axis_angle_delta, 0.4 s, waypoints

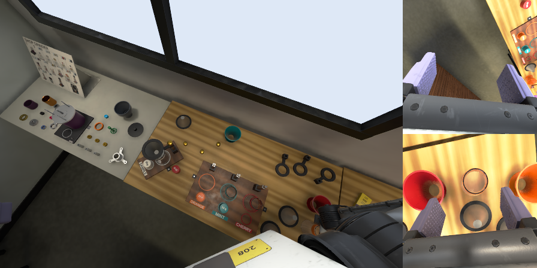R -102 -487 178, -44 -29 -85, -68 72 10, 85. L 313 410 622, 0 0 -100, 0 -100 0, 94. Base. Head -20 69. Camera 213 -19 962, 34 -12 -93, -34 -94 0

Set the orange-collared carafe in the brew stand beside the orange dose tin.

right position: -4.4 -2.0 -2.4; rotation: 0.07 -0.46 0.88 14.6
base: 0.0 0.0 0.0
head: 0.1 0.0
